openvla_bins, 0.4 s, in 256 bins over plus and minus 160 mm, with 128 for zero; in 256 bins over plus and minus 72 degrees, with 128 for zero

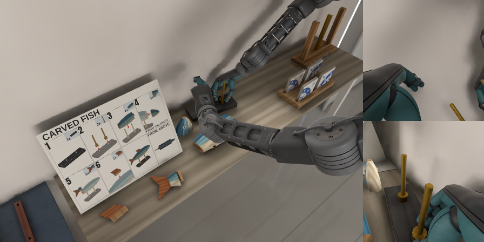R 175 -100 1261, -12 90 42, -96 -22 18, 28, tips 15 25 124, 24 67 126, 6 70 126, -10 40 66. L 69 -92 1071, -15 -5 99, 15 99 7, 96, tips 15 12 123, 24 -106 124, 6 -106 125, -10 -40 66. Base. Camera 1716, 0 -66 -75

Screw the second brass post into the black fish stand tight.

128 128 128 128 128 128 4 131 153 116 126 116 123 127 117 122 128 128 125 128 128 128 128 128 128 255 128 128 128 128 128 128 128 128 128 128 128 128 128 128 128
